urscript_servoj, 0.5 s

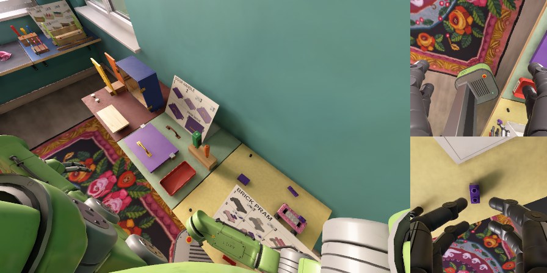R joints -69 -28 24 85 150 98 12, 166 31 56, -1 0 -100, -89 -46 1, 27, tips 19 -22 146, 18 22 146, -18 22 146, -18 -21 146. L joints 62 -23 86 47 56 -143 148, 269 551 328, 0 0 -100, 90 -44 0, 126, tips 18 74 147, 18 -74 147, -18 -74 147, -18 74 147. Torso joints 835. Base. Camera 102 7 955, 56 4 -82, 8 -100 0
servoj([-1.2059, -0.4836, 0.4248, 1.4830, 2.6216, 1.7152, 0.2075]) # right
rq_move(200) # right
set_thumb([0.019, -0.022, 0.146]) # right
set_index([0.018, 0.022, 0.146]) # right
set_middle([-0.018, 0.022, 0.146]) # right
set_ring([-0.018, -0.021, 0.146]) # right
servoj([1.0812, -0.3959, 1.4988, 0.8234, 0.9827, -2.4966, 2.5863]) # left
rq_move(0) # left
set_thumb([0.018, 0.074, 0.147]) # left
set_index([0.018, -0.074, 0.147]) # left
set_middle([-0.018, -0.074, 0.147]) # left
set_ring([-0.018, 0.074, 0.147]) # left
set_torso([0.835])
set_base([0.000, 0.000, 0.0000])

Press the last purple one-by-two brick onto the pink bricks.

servoj([-1.1833, -0.4171, 0.3544, 1.3904, 2.6821, 1.5778, 0.2250]) # right
rq_move(223) # right
set_thumb([0.018, -0.015, 0.146]) # right
set_index([0.018, 0.014, 0.146]) # right
set_middle([-0.018, 0.014, 0.146]) # right
set_ring([-0.018, -0.014, 0.146]) # right
set_base([0.000, 0.000, -0.0001])
